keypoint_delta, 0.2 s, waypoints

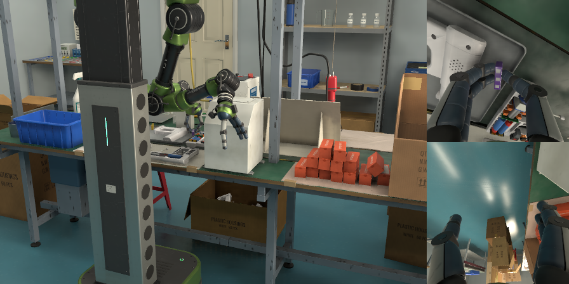R 75 529 1744, 26 95 -16, 52 0 85, 126, tips 0 -75 146, 12 74 147, -12 74 147. L -115 695 2490, -4 100 0, 100 4 -6, 7, tips 0 13 145, 12 -12 146, -12 -11 147. Base. Camera 1468, 0 29 96, 100 1 0

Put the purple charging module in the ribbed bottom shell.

R500500500 L500500500493499500507500500t500490496i500508497m500509496
